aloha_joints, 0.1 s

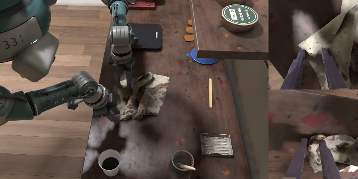R joints 63 -11 -98 70 63 -57 38, 280 167 22, 6 37 -93, -75 63 20, 24. L joints -22 57 -7 132 47 -90 -29, 182 280 16, 0 0 -100, 92 40 0, 33. Torso joints 675. Camera 724 -142 790, -49 43 -76, 67 75 -1
[-0.379, 0.995, -0.115, 2.303, 0.819, -1.573, -0.510, 0.42, 1.099, -0.186, -1.714, 1.225, 1.106, -0.994, 0.662, 0.30, 0.675]

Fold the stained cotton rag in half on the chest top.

[-0.379, 0.995, -0.116, 2.303, 0.818, -1.573, -0.509, 0.38, 1.099, -0.186, -1.714, 1.225, 1.106, -0.994, 0.662, 0.27, 0.675]
